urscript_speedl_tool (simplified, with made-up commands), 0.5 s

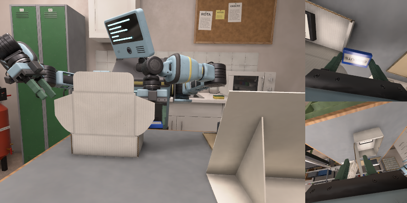R -361 88 671, 65 76 -5, 7 1 100, 41. L 1 188 715, 1 98 -20, 100 0 6, 77. Base. Camera 300, 0 15 99, 100 -2 0

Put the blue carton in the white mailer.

right: speedl(in_tool([0.000, 0.000, 0.000, 0.00, 0.00, 0.00]), a=5)
right: rq_move(160)
left: speedl(in_tool([0.038, -0.201, -0.004, 0.05, 0.00, 0.21]), a=5)
left: rq_move(99)
set_base([0.000, 0.000, 0.000])
